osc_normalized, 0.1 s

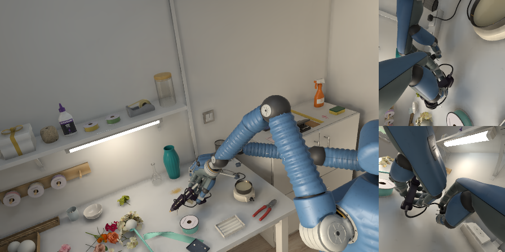R 808 387 73, 13 45 -88, 46 76 46, 28, tips 26 47 198, 37 100 199, 7 103 199, -22 97 194. L 692 460 73, 0 58 -81, -94 28 21, 25, tips 28 -50 197, 37 -104 200, 7 -97 200, -22 -90 192. Camera -441 898 1082, 84 -34 -43, -44 -89 -15

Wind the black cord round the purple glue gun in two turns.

[-0.003, 0.001, -0.025, -0.007, -0.027, 0.000, 0.83, 0.000, 0.000, 0.000, 0.000, 0.000, 0.000, 0.000, 0.000, 0.000, 0.000, 0.000, 0.000, -0.003, 0.015, 0.033, 0.000, 0.000, 0.000, 0.87, 0.000, 0.000, 0.000, 0.000, 0.000, 0.000, 0.000, 0.000, 0.000, 0.000, 0.000, 0.000]
